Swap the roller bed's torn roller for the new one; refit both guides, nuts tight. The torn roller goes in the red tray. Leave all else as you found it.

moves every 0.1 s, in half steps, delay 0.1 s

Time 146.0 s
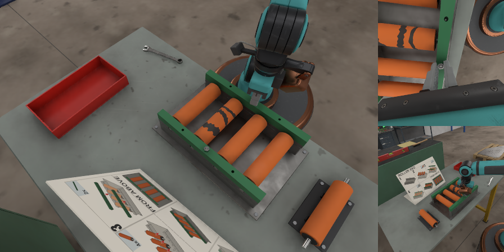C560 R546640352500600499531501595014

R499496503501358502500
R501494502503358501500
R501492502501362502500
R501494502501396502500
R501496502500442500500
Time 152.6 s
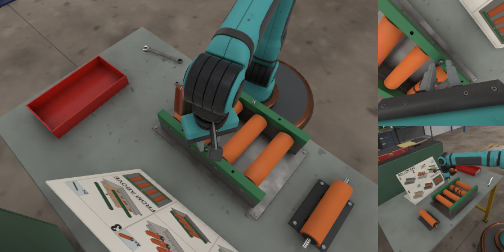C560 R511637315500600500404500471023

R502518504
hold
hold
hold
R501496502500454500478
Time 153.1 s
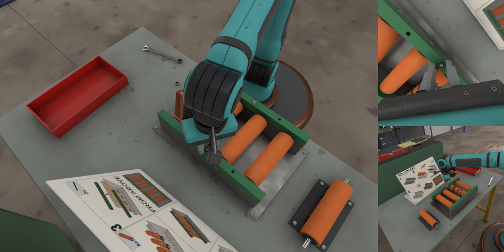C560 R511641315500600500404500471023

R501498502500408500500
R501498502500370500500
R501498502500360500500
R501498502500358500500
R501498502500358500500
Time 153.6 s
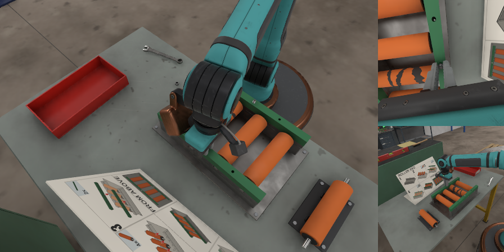C560 R511641315500600500447500415012

R501498502500358500500
R502498504500358500500
R502498504500358500500
R502498504500358500500
R502498504500358500500
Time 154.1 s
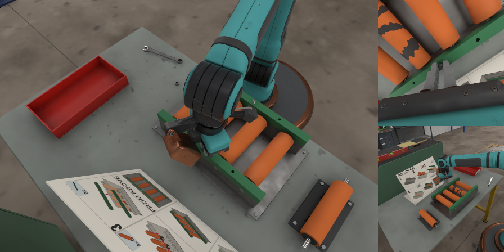C560 R511641315500600500547500412012

R502498504500358500500
R502498504500358500500
R502498504500358500500
R502498504500358500500
R502498504500358500500
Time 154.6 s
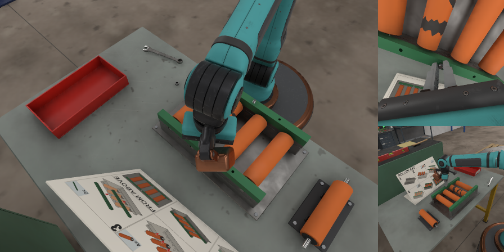C560 R511640315500600499600500497012

R502498504502358499500
R502498504503358501500
R500498504501360502500
R500498504501360502500
R500498504500358500500
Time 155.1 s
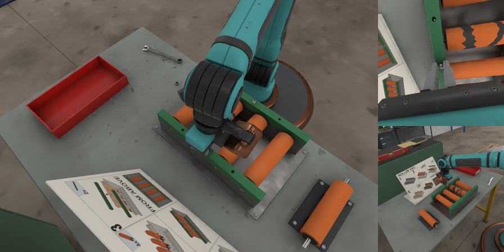C560 R511640315500600499553501585012

R500498504501358502500
R499498503501358502500
R499498503501358502500
R501498502501362502500
R501498502501396502500
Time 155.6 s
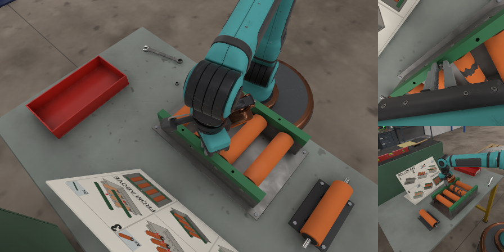C560 R511640315500600499453501588012

R501498502501442502500
hold
hold
hold
R499498503500546500510
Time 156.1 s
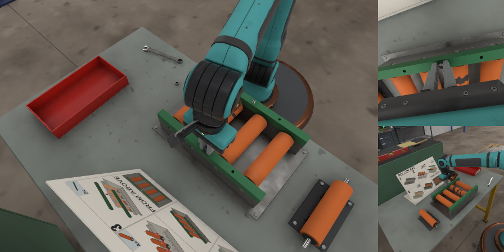C560 R511640315500600500425500566012

R499498503500592500508
R501498502500630500500
R502496504500638500500
R502496504498640501500
R500496504498640501500
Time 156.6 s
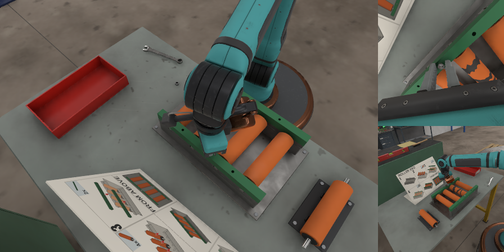C560 R511640315500600500487500599020

R499498503498642501500
R501498502499642498500
R501498502499642498500
R501496502497640499500
R500496504498640501500
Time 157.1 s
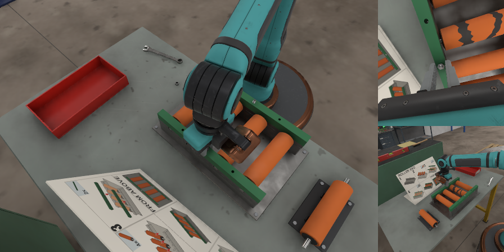C560 R511641315500600500579500561020

R502496504498640501500
R501498502500640500500
R501498502500640500500
R501498502500642500500
R500496504498642501500
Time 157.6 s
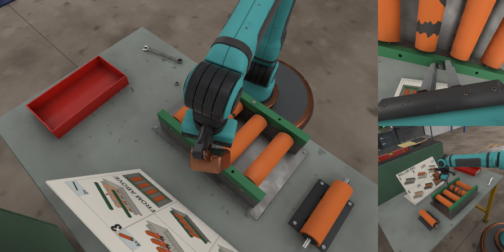C560 R511641315500600500593500463020

R502496504498642501500
R501496502498640501500
R501498502500640500500
R501498502500640500500
R499498503500640500500
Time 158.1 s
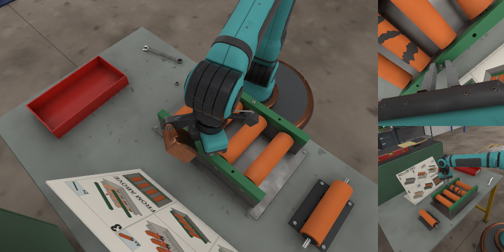C560 R511640315500600500515500401020

R501496502500642500500
R501496502500642500500
R501498502500642500500
R499498503500638500500
R500498504500602500500
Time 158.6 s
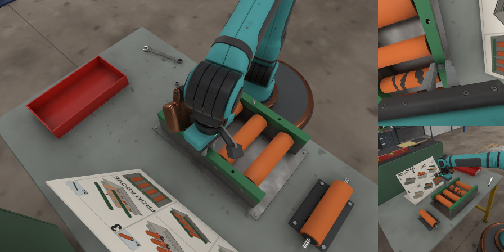C560 R511640315500600500422500437020

R499496503500558500500
R502496504
hold
hold
hold
hold
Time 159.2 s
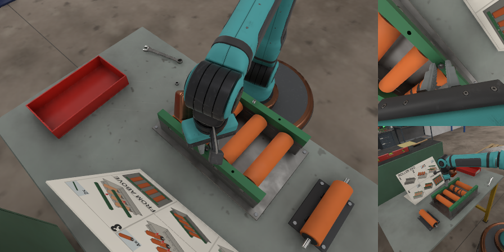C560 R511640315500600500405500468020

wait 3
R499498503500454500480
R499498503500408500500
R500498504500370500500
R500498504500360500500
R502498504500360500500
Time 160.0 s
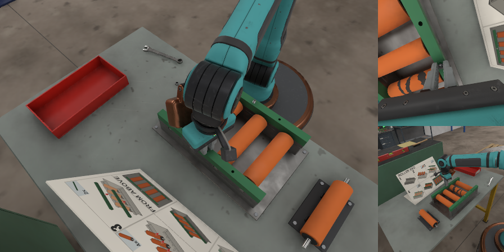C560 R511640315500600500426500433012

R502498504500360500500
R502498504500360500500
R502498504500358500500
R500498504500358500500
R500498504500358500500
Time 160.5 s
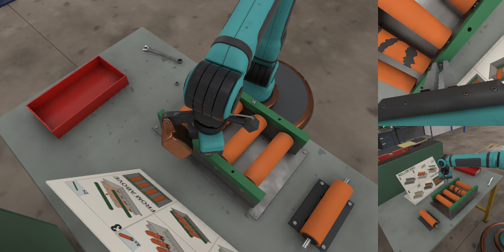C560 R511640315500600500520500402012

R500498504500360500500
R500498504500360500500
R500498504500360500500
R500498504500358500500
R500498504500358500500
